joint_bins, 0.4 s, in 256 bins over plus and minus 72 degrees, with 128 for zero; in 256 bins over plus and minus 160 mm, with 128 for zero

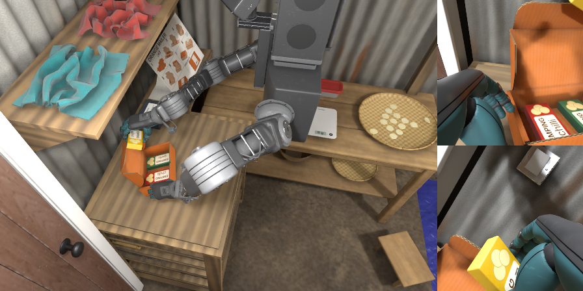R joints 61 -9 -68 86 4 -83 59, 543 222 265, 36 10 -93, 89 27 37, 50, tips 15 15 124, 21 79 125, 4 79 126, -12 74 121. L joints -34 130 -18 132 143 31 19, 421 319 114, 18 -54 -82, -93 -37 4, 52, tips 15 -13 124, 21 -80 125, 4 -81 125, -13 -81 121. Torso joints 745. Base. Camera 73 895 1216, 13 -59 -80, -98 -19 -2

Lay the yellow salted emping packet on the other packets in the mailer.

132 132 122 135 133 124 135 92 128 128 128 128 128 128 128 128 128 128 128 128 130 126 125 127 125 127 129 138 128 128 128 128 128 128 128 128 128 128 128 128 129 128 128 128
